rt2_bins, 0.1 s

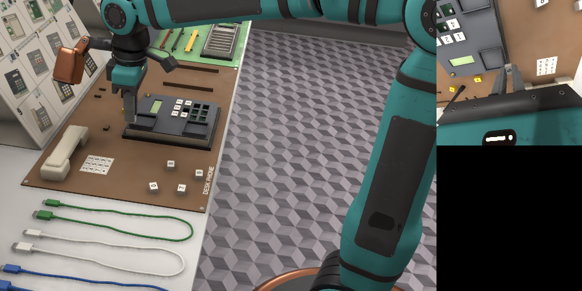R 586 -11 68, 1 0 -100, -37 93 0, 13. Camera 49 745 635, 33 -75 -57, -89 -45 8

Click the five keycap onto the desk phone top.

0 124 118 129 128 128 157 255
